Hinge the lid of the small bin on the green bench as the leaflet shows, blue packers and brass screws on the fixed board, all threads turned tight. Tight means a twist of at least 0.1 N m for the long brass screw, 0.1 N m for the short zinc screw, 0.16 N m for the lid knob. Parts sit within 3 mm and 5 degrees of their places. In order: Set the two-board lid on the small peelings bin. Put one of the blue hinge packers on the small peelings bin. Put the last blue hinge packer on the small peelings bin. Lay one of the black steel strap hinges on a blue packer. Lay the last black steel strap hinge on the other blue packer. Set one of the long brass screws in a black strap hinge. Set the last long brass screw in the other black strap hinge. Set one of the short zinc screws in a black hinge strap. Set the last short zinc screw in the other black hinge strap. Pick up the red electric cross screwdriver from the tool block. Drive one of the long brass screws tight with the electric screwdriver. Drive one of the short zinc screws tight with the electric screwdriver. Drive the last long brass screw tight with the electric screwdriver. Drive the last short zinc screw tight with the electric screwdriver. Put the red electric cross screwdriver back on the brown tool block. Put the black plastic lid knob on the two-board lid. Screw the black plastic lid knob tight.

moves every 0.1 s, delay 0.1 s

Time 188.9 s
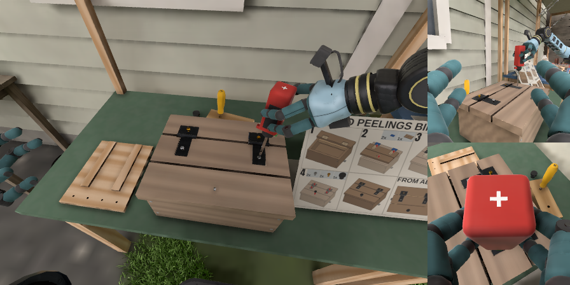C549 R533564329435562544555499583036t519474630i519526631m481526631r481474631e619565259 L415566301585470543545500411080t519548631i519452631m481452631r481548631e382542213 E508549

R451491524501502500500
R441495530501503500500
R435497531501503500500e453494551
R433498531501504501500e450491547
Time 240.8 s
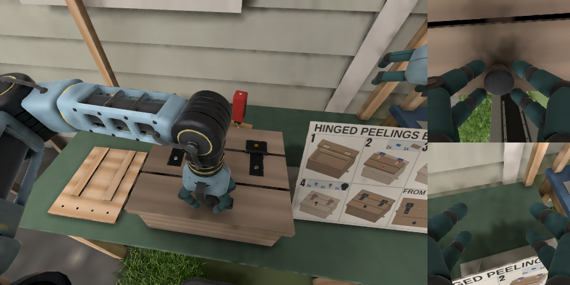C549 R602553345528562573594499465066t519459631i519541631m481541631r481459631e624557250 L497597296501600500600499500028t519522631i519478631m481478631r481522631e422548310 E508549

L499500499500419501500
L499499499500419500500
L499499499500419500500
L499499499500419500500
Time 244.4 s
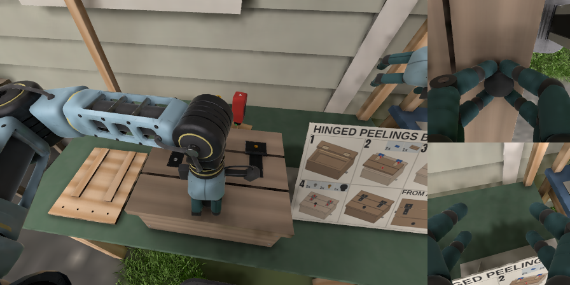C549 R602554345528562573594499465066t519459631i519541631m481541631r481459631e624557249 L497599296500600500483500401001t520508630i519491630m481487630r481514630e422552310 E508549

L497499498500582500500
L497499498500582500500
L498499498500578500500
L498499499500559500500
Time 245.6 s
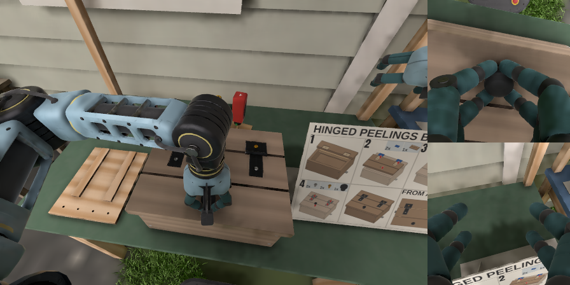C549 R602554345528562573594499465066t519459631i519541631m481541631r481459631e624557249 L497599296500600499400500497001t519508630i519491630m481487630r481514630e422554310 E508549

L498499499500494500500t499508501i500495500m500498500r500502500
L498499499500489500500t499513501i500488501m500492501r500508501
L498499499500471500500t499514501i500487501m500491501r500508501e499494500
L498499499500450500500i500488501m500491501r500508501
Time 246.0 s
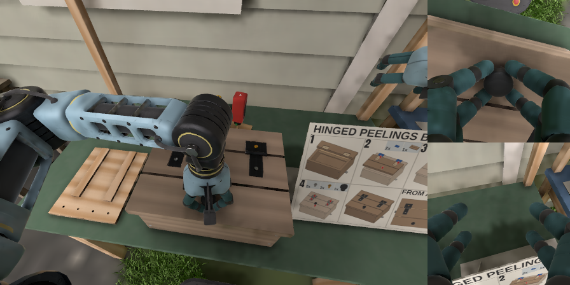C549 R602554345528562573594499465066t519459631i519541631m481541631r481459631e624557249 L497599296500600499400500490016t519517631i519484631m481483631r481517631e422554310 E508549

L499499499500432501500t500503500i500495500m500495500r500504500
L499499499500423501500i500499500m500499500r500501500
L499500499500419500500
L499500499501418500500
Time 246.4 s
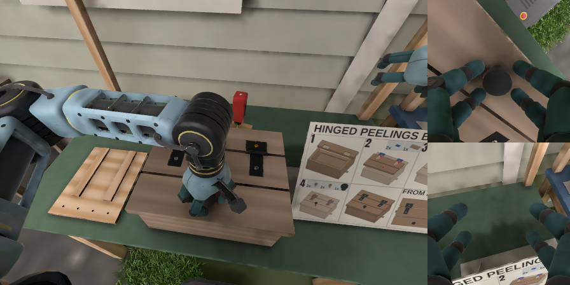C549 R602554345528562573594499465066t519459631i519541631m481541631r481459631e624557250 L497598296500600500428500431029t518522631i519477631m481477631r481522631e422552310 E508549

L499500499501418500500
L499499499500418500500
L499499500500418500500
L499499500500418500500
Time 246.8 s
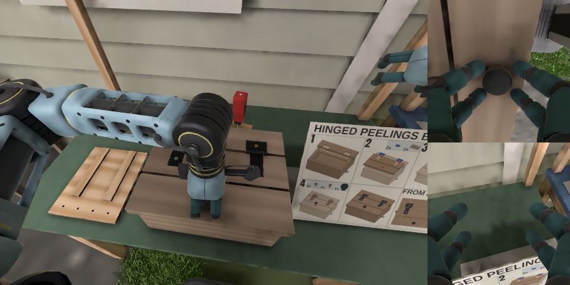C549 R602553345528562573594499465066t519459631i519541631m481541631r481459631e624557250 L497598296500600500504500400029t518522631i519478631m481478631r481522631e423551310 E508549

L499500500501418500500
L499500499501418500500
L499500499501418500500
L499500499500418500500e498495500
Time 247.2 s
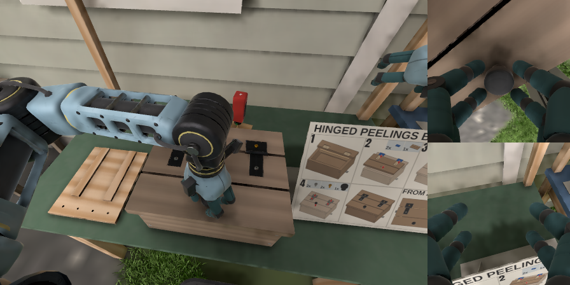C549 R602553345528562573594499465066t519459631i519541631m481541631r481459631e624557250 L497598296500600500578500438029t518522631i519478631m481478631r481522631e422550310 E508549

L499499499500418500500
L499499499500418500500
L499499499500417500500
L499500499500417500500
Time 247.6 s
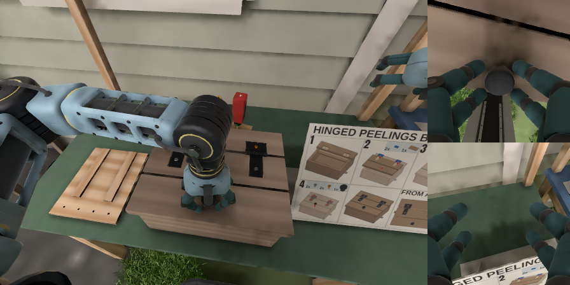C549 R602555345528562573593499465066t519459631i519541631m481541631r481459631e624558249 L497599296500600500598500518029t518522631i519478631m481478631r481522631e422550310 E508549

L499500499500417500500e501493499
L499500499500418500500
L499499499500418500500
L499499499500418500500
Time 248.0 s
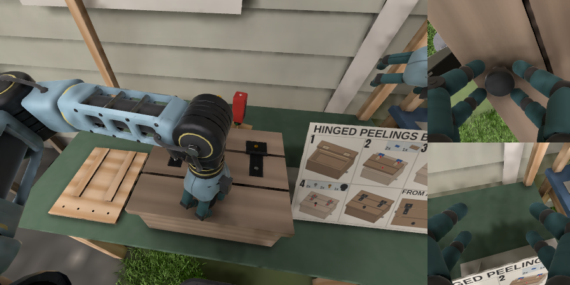C549 R602554345528562573594499465066t519459631i519541631m481541631r481459631e624557249 L497598296500600500551500586029t518522631i519478631m481478631r481522631e422548310 E508549

L499499499500418500500
L499500499500418500500t500495500i500505500m500505500r500495500
L499500499500418500500
L499500499500422500500t500495500i500505500m500505500r500495500
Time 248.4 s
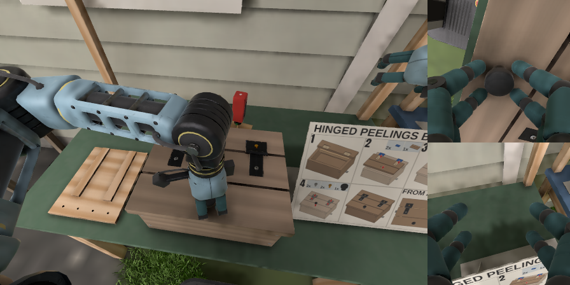C549 R602554345528562573594499465066t519459631i519541631m481541631r481459631e624557250 L497598296500600500468500595025t518520631i519479631m481480631r481520631e422546310 E508549

L499500499500443500500t500495500i500505500m500505500r500495500
L499499499500468500500t500495500i500505500m500505500r500495500
L499499499500489500500t500495500i500505500m500505500r500495500
L499499499500504500500t500495500i500505500m500501500r500501500
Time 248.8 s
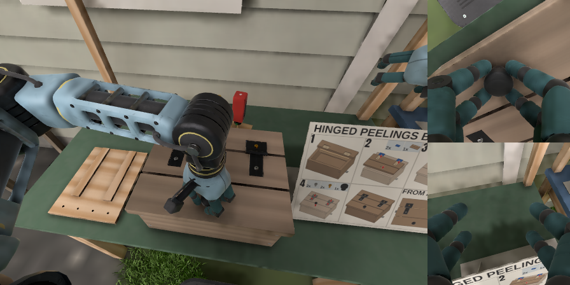C549 R602554345528562573594499465066t519459631i519541631m481541631r481459631e624557250 L497598296500600500422500562013t518514631i519485631m481484632r481515631e422545310 E508549

L499500499500527500500t500499500i500505500r500501500
L499500499500550500500t500498499i500503499m500505498r500496499
L499500499500568500500t500496498i500507497m500510497r500490497
L499500499500577500500t500493497i500511495m500514495r500485495e500503500
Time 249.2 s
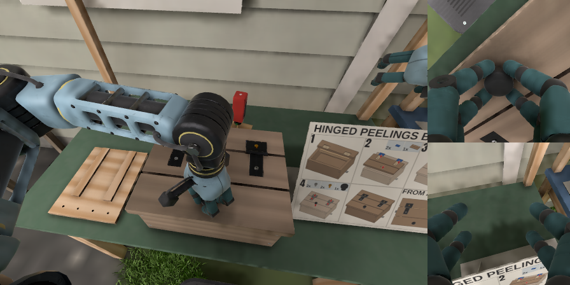C549 R602553345528562573594499465066t519459631i519541631m481541631r481459631e624557250 L497598296500600500442500581008t519512631i519488631m481485631r481516631e422545310 E508549

L499500499500580500500t500492496i500512494m500514494r500485494
L499499499500581500500t500493497
L499499499500582500500
L499499499500582500500
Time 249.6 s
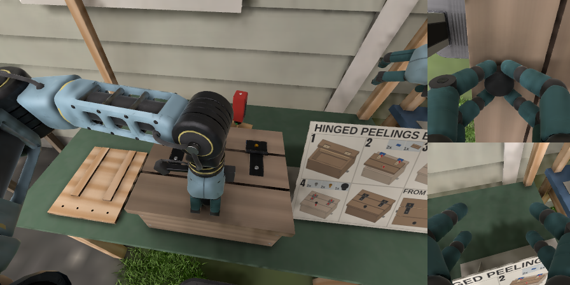C549 R602553345528562573594499465066t519459631i519541631m481541631r481459631e624557250 L497597296500600500520500598004t519510630i519490630m481488631r481514631e422546310 E508549

L499499499500582500500
L499499499500582500500
L499499498500582500500e500502501
Re501497498 L499499498500583500500
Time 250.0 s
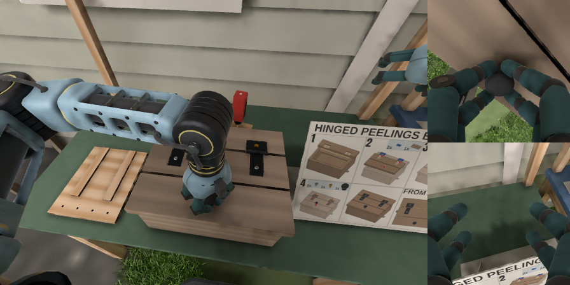C549 R602553345528562573594499465066t519459631i519541631m481541631r481459631e624557250 L497597296500600500587500549003t519510630i519490630m481488631r481513631e422548310 E508549

L499499498500583500500
L499499498500583499500e499504500
Re499503503 L499499498500582500500
L499499498500582500500
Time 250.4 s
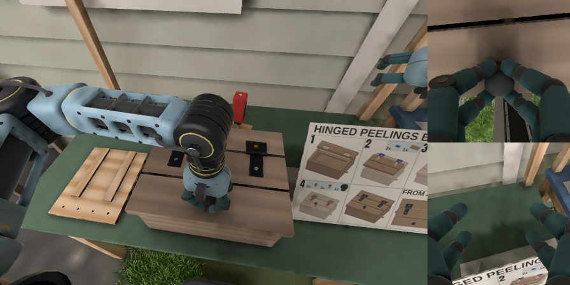C549 R602554345528562573594499465066t519459631i519541631m481541631r481459631e624557249 L497599296500600500594500466003t520510630i519490630m481488630r481513631e422550310 E508549

L499499498500582500500e501501500
L498499498500582500500
L498499498500582500500
L498499498500582500500
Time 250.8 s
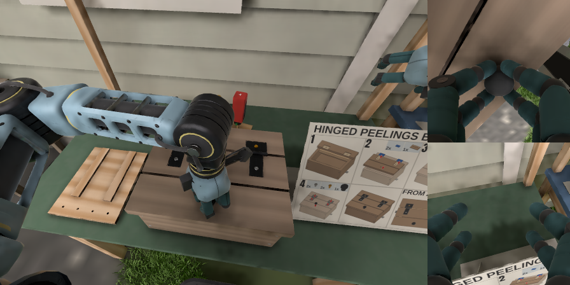C549 R602554345528562573594499465066t519459631i519541631m481541631r481459631e624557249 L497598296500600501537501407003t520509630i519490630m481488630r481513631e423551310 E508549

L498499498500582500500
L498499498499582500500
L498499498499583500500
L498499498500583500500
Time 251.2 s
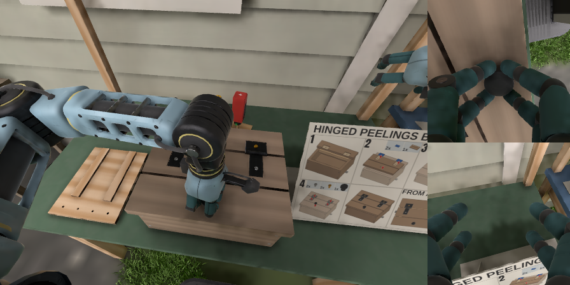C549 R602554345528562573594499465066t519459631i519541631m481541631r481459631e624557249 L497598296500600500454500411003t520509630i519490630m481488630r481513631e422552310 E508549

L498499498500582500500
L498499499500578500500
L498498499500558500500
L498498499500536500500
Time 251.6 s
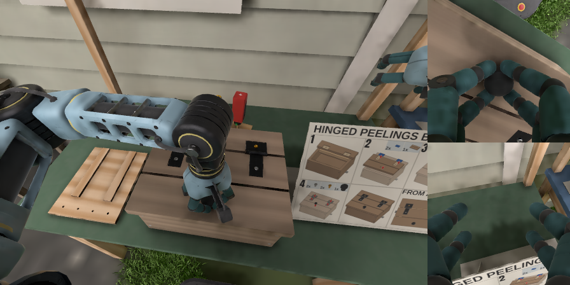C549 R602554345528562573594499465066t519459631i519541631m481541631r481459631e624557249 L497598296500600500403500475003t520509630i519490630m481488630r481513631e423553310 E508549

hold
hold
hold
hold
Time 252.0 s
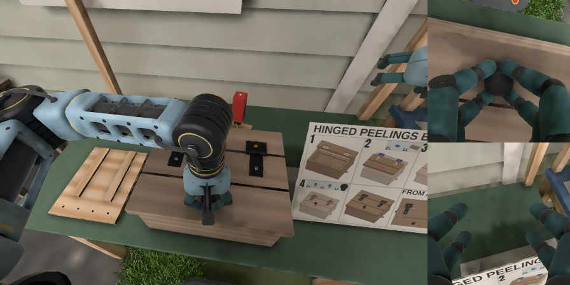C549 R602554345528562573594499465066t519459631i519541631m481541631r481459631e624557249 L497598296500600500400500496003t520509630i519490630m481488630r481513631e422554310 E508549

hold
L498499499500497500500t499495498m500512495
L498499499500495500500t499499499i500505497m500507497r500493497
L498499499500494500500t499507501i500496500m500497500r500502500
L498498499500489500500t499512501i500489501m500491500r500509500
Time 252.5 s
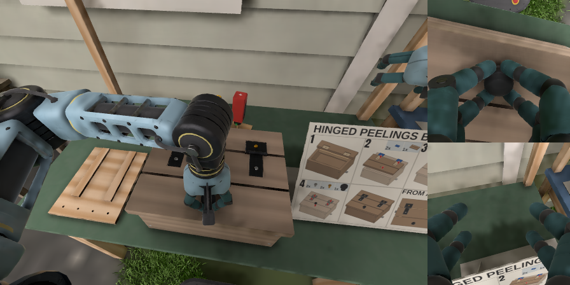C549 R602554345528562573594499465066t519459631i519541631m481541631r481459631e624557249 L497598296500600500400500494005t519510630i519489630m481487631r481513631e422554310 E508549

L498499499500471500500t499512501i500488501m500491500r500510500
L499499499500450500500t500509501i500489501m500491500r500510500e500495500
L499500499500432500500t500503500i500495500m500496500r500504500
L500500499500423500500i500499500
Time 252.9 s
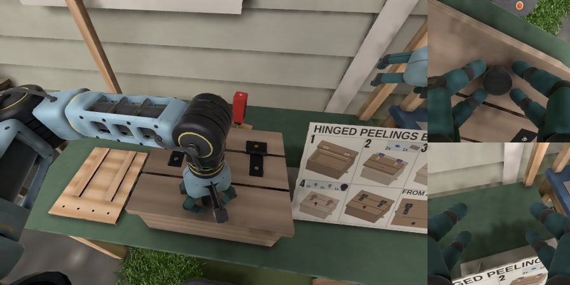C549 R602554345528562573594499465066t519459631i519541631m481541631r481459631e624557249 L497598296500600500407500464029t518522631i519478631m481478631r481522631e423554310 E508549

L499500499500420500500
L499500499501419500500m500501500r500499500
L499500499501418500500
L499500499501418500500
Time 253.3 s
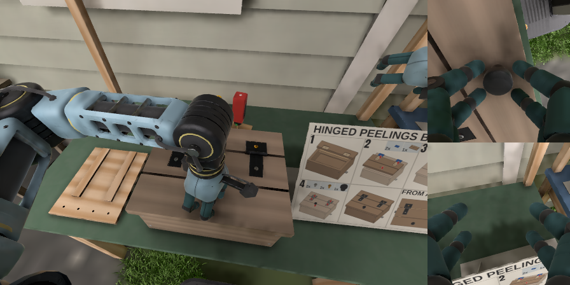C549 R602554345528562573594499465066t519459631i519541631m481541631r481459631e624557249 L497599296500600500463500407029t519522631i519477631m481477631r481523631e423553310 E508549

L499500499500418500500e499496501
L499500499500418500500
L499500499500418500500
L499500499501418500500
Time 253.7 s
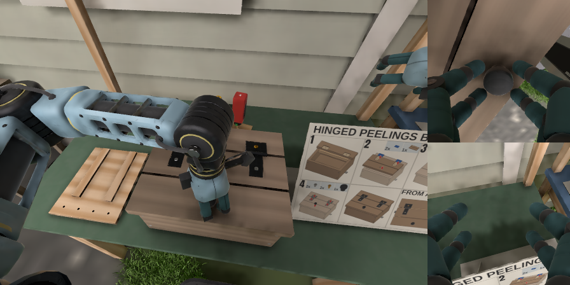C549 R602554345528562573594499465066t519459631i519541631m481541631r481459631e624557249 L497599296500600500546500411029t519522631i519477631m481478631r481522631e423552310 E508549

L499499499501418500500
L499499499501418500500e498494500
L499499499500418500500
L499500499500418500500
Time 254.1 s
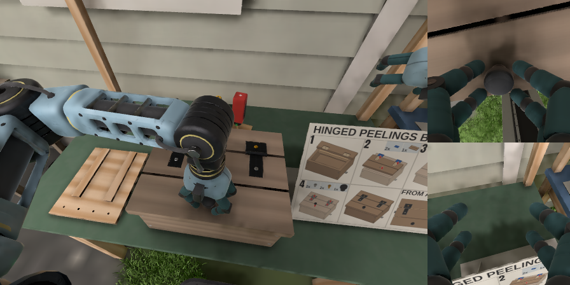C549 R602554345528562573594499465066t519459631i519541631m481541631r481459631e624557249 L497599296500600500597501476029t519522631i519477631m481478631r481522631e423551310 E508549

L499500499500418500500
L499500499501418500500
L499500499501418500500
L499499499501418500500e498494500
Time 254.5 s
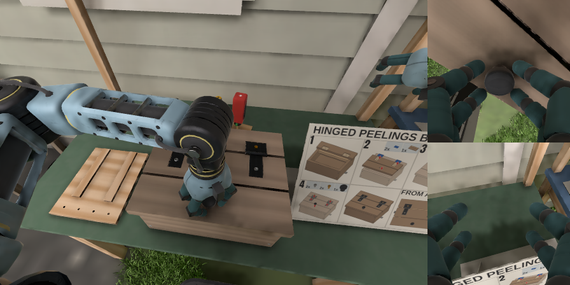C549 R602555345528562573594499465066t519459631i519541631m481541631r481459631e624557249 L497599296500600500582500558029t519522631i519477631m481478631r481522631e422550310 E508549

Re499503503 L499499499500418500500
L499499499500418500500e500492499
L499500499500418500500
L499500500500417500500t500496500i500505500m500504500r500496500
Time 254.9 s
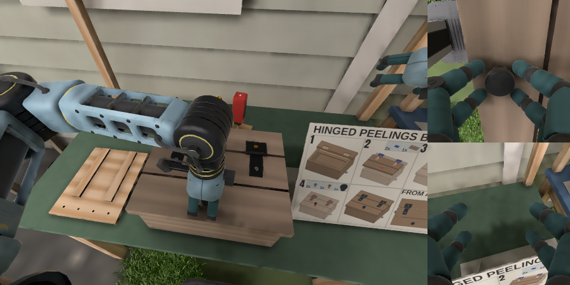C549 R602554345528562573594499465066t519459631i519541631m481541631r481459631e624557249 L497599296500600500511500599029t519522631i519477631m481478631r481522631e422548310 E508549

L499500499500417500500
L499499499500422500500t500496500i500505500m500504500r500496500
L499499499500444500500t500496500i500505500m500504500r500496500
L499499499500469500500t500496500i500505500m500504500r500496500
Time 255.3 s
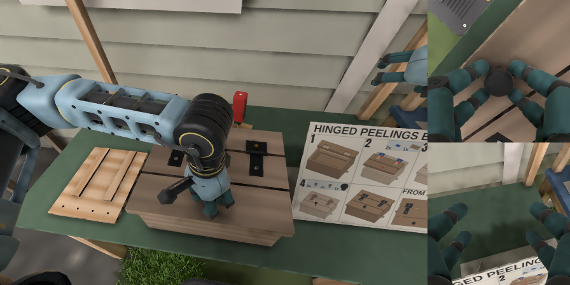C549 R602553345528562573594499465066t519459631i519541631m481541631r481459631e624557250 L497598296500600500433500574020t519518631i519482631m481482631r481518631e422545310 E508549

L499500499500489500500t500496500i500505500m500504500r500496500
L499500499500504500500t500496500i500505500m500504500r500496500
L499500499500526500500t500496500i500505500m500499500r500498500
L499500499500549500500t500496500i500501500r500501500
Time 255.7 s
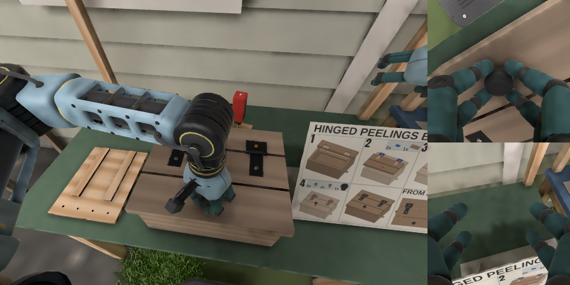C549 R602553345528562573594499465066t519459631i519541631m481541631r481459631e624557250 L497598296499600500423500564011t519513631i519487631m481485631r481515631e422545310 E508549

L499500499500568500500t500499500i500504499m500503499r500496499
L499500499500577500500t500497498i500508496m500509497r500491497
L499500499500581500500t500494497i500513494m500514495r500485495
L499500499500582500500r500486494e501502500
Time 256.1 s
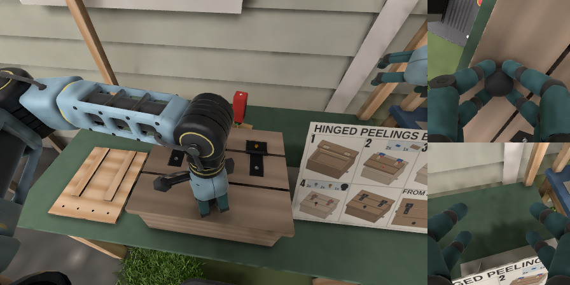C549 R602553345528562573594499465066t519459631i519541631m481541631r481459631e624557250 L497598296499600500478500598005t519511630i519490631m481486631r481515631e422546310 E508549

L499499499500582500500
L499499499500582500500
L500499499500582500500r500487495
L500499499500582500500
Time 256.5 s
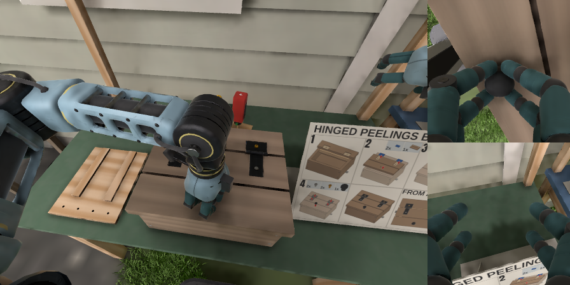C549 R602554345528562573594499465066t519459631i519541631m481541631r481459631e624557249 L497599296499600500559500581003t519510630i519491630m481487630r481514631e422548310 E508549

L500499498500582500500
L499499498500582500500
L499499498500582500500
L499499498500582500500
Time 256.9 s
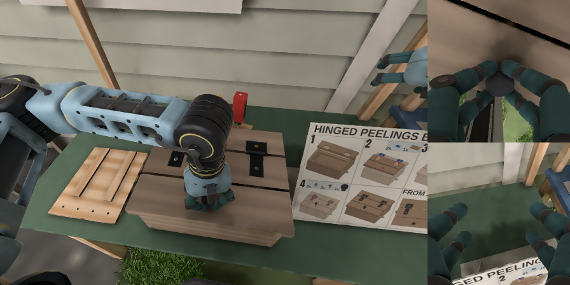C549 R602554345528562573594499465066t519459631i519541631m481541631r481459631e624557249 L497599296500600500600500498003t519510630i519491630m481488630r481514631e422550310 E508549

L499499497500583500500
L499499497499583500500
L499499497499583500500e500501500
L498499497499582500500
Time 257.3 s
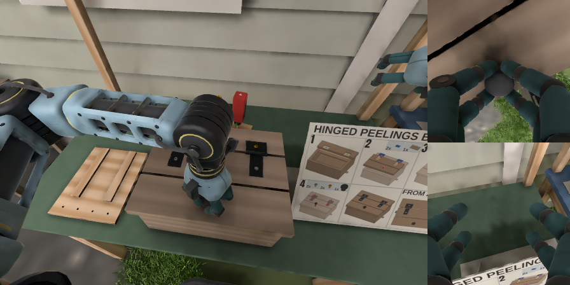C549 R602554345528562573594499465066t519459631i519541631m481541631r481459631e624557249 L497599296500600500572501431003t519510630i519491630m481488630r481514631e422551310 E508549

L498499497500582500500
L498499498500582500500
L498499498500582500500
L497499498500582500500
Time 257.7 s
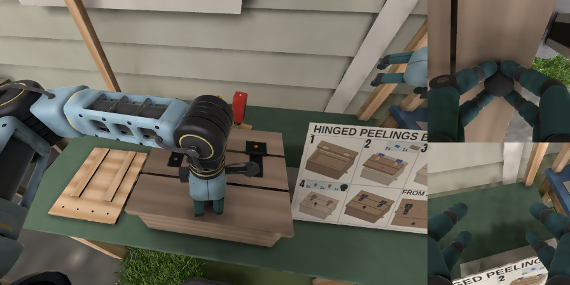C549 R602554345528562573594499465066t519459631i519541631m481541631r481459631e624557249 L497599296500600500495500400003t519509630i519490630m481487630r481513631e422552310 E508549

L497499498500582500500
L497499498500582500500
L498499499500582501500
L498499499500579501500
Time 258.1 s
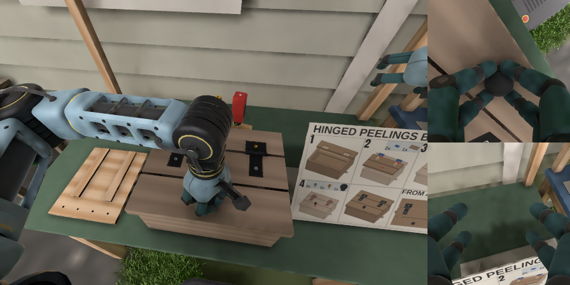C549 R602554345528562573594499465066t519459631i519541631m481541631r481459631e624557249 L497599296500600500422500438003t519509630i519490630m481487630r481513631e422553310 E508549

L498499499500559501500
hold
L498499499500516500500
hold
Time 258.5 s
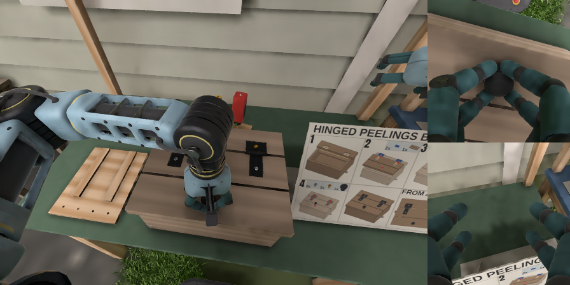C549 R602554345528562573594499465066t519459631i519541631m481541631r481459631e624557249 L497599296500600501400500493003t519509630i519490630m481487630r481513631e423554310 E508549

hold
hold
hold
L498499499500498500500t499497498
L498499499500496500500t499500499i500505497m500506497r500493497
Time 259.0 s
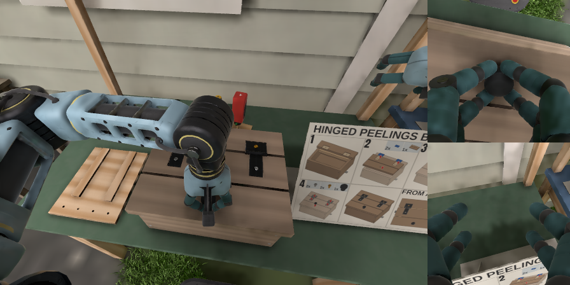C549 R602554345528562573594499465066t519459631i519541631m481541631r481459631e624557249 L497599296500600501400500496003t519509630i519490630m481487630r481513631e423554310 E508549

L498499499500494500500t499507501i500495500m500497500r500502499
L498499499500489500500t499512502i500488501m500492501r500508501
L498499499500471500500t500512502i500487502m500491501r500509501
L499499499500450500500i500488501m500491501r500509501e500495500
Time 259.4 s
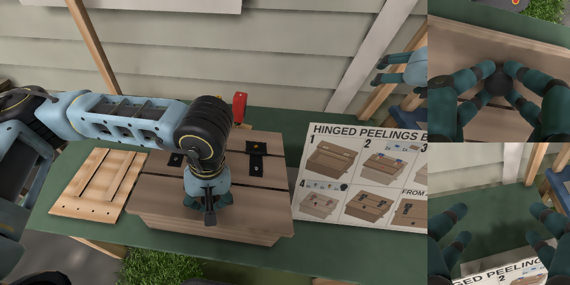C549 R602554345528562573594499465066t519459631i519541631m481541631r481459631e624557249 L497599296500600500401500489017t518517631i519484630m481483631r481517631e423554310 E508549

L499500500500433500500t500503500i500495500m500495500r500504500
L499500500500423500500i500499500m500499500r500501500
L499500500500420500500
L499499499500418500500
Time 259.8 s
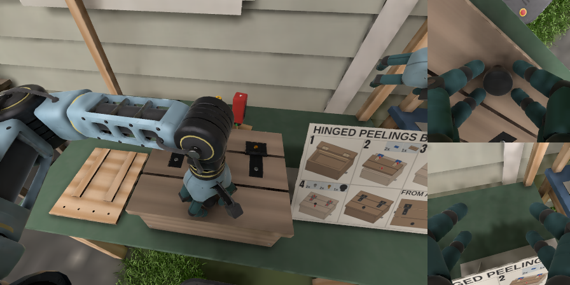C549 R602555345528562573593499465066t519459631i519541631m481541631r481459631e624557249 L497600296499600500421500438029t519522631i519477631m481477631r481523631e423554310 E508549

L499499499500418500500
L499499499501418500500
Re500499501 L499500499501418500500e498495499
Re499504503 L499500499501418500500
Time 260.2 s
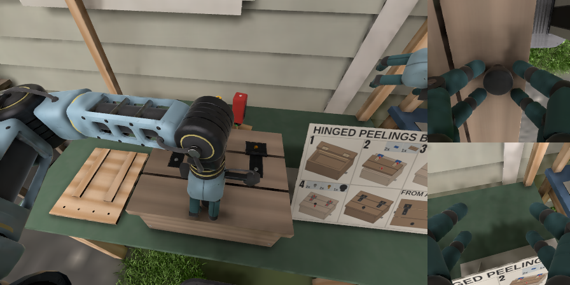C549 R602555345528562573594499465066t519459631i519541631m481541631r481459631e624557249 L497599296499600499495499400029t518522631i519478631m481478631r481522631e423553310 E508549

L499500499500418500500
L498500499500418500500
L498500500500418500500
L499500499500418500500
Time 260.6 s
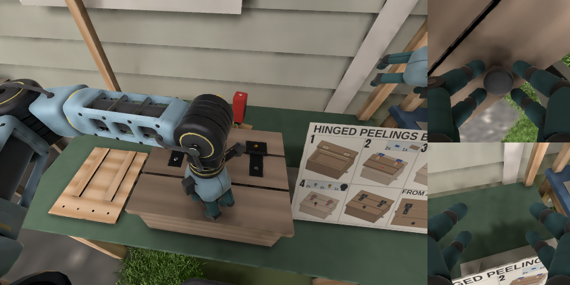C549 R602554345528562573594499465066t519459631i519541631m481541631r481459631e624557249 L497599296500600499572500430029t518522631i519478631m481478631r481522631e422551310 E508549

L499499499500418500500
L499499499500418500500
L499499499500418501500e499494500
L499500499500418501500
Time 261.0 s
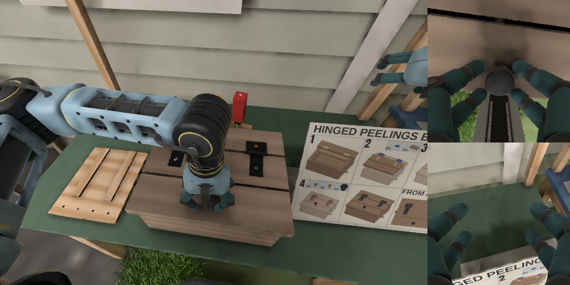C549 R602554345528562573594499465066t519459631i519541631m481541631r481459631e624557249 L497599296500600499598500519029t518522631i519478631m481478631r481522631e422550310 E508549

L499500499500418501500
L499500499501419501500
L499499499501419501500
L499499499500418500500
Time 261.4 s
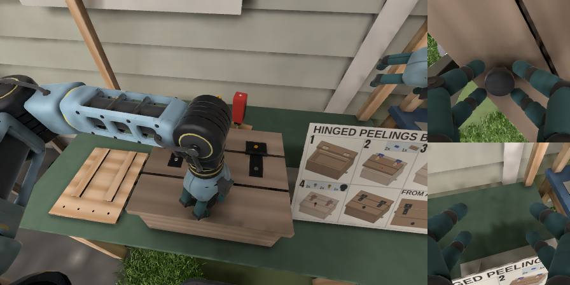C549 R602554345528562573594499465066t519459631i519541631m481541631r481459631e624558249 L497599296500600500551500586029t518522631i519478631m481478631r481522631e422549310 E508549

L499499499500418500500e499493499
L499500499500418500500t500495500i500505500m500505500r500495500
L499500499500418500500
L499500499500422500500t500495500i500505500m500505500r500495500
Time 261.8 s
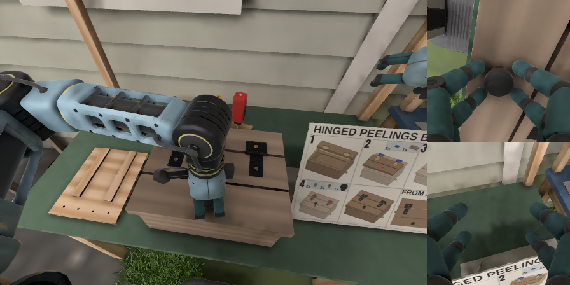C549 R602554345528562573594499465066t519459631i519541631m481541631r481459631e624557249 L497599296500600500479500598027t518522631i519478631m481478631r481522631e422547310 E508549

L499500499500444500500t500495500i500505500m500505500r500495500
L499499500500469500500t500495500i500505500m500505500r500495500
L499499500500490500500t500495500i500505500m500505500r500495500
L499499499500504500500t500495500i500505500m500500499r500495500
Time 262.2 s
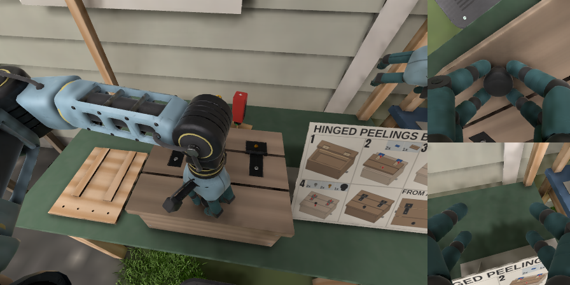C549 R602554345528562573594499465066t519459631i519541631m481541631r481459631e624557250 L497599296500600500423500564014t518515631i519484631m481484631r481516631e422546310 E508549

L499500499500526500500t500495500i500501500m500499500r500500499
L499500499500548500500t500498499i500505498m500506498r500495498
L499500499500566500500t500495497i500510496m500512496r500490496
L500500499500575500500t500495497i500511495m500513495r500488495
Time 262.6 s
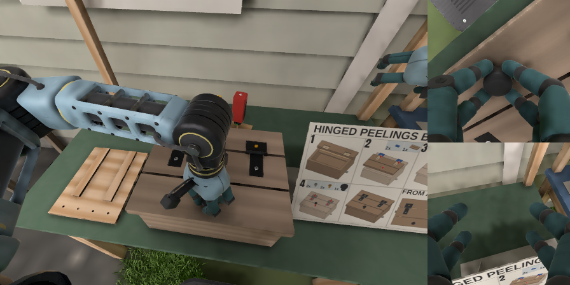C549 R602554345528562573594499465066t519459631i519541631m481541631r481459631e624557249 L497599296500600500435500576008t519511631i519486631m481484631r481515631e422546310 E508549

L499500499500578500500i500511495m500513495r500487495
L499499499500580499500t500494497i500511495m500513495r500487494e499504500
L499499499500580499500
L499499499500581499500r500487495
